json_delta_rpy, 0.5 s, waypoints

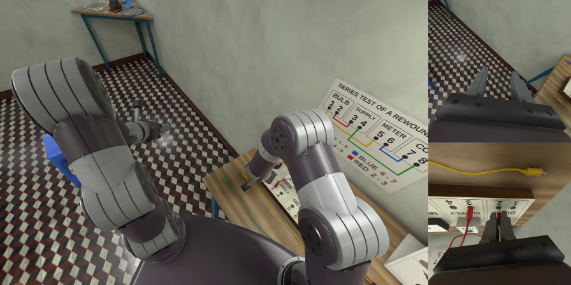R 436 -81 72, 49 -25 -83, 42 90 -2, 11. L 415 377 249, 80 -1 -61, -1 -100 0, 50. Base. Camera 13 24 781, 58 18 -80, 31 -95 0

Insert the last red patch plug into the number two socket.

{"right": {"position": {"x": -0.3, "y": -0.7, "z": -8.3}, "grip": 0.00}, "left": {"position": {"x": -0.1, "y": -0.3, "z": 0.1}, "rotation": {"roll": 0.0, "pitch": 0.7, "yaw": 0.1}}}
